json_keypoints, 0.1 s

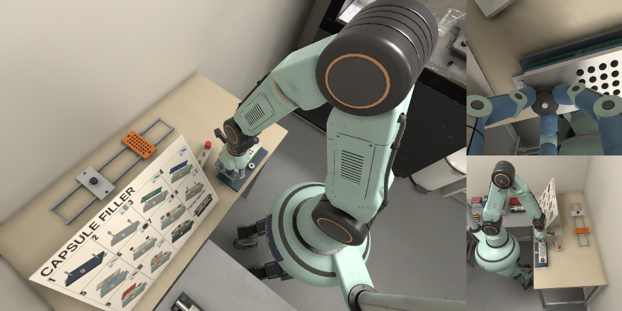R 190 -230 75, 0 0 -100, -100 5 0, 19, tips 0 -17 146, 16 8 146, -11 12 146. Base. Camera 335 93 812, -19 -45 -87, -98 17 13
{"arm": {"points": [190.1, -229.9, 195.0, 209.7, -230.7, 75.0, 171.2, -228.8, 74.9], "thumb": [0.0, -17.1, 146.2], "index": [16.3, 8.0, 146.4], "middle": [-11.2, 12.1, 145.8]}, "base": [0.0, 0.0, 0.000]}

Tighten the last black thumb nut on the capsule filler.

{"arm": {"points": [190.3, -230.2, 195.2, 208.2, -230.5, 75.2, 172.9, -229.2, 75.1], "thumb": [1.0, 5.7, 133.2], "index": [-15.5, -0.3, 126.4], "middle": [12.4, -17.6, 120.8]}, "base": [-0.1, -0.1, 0.000]}
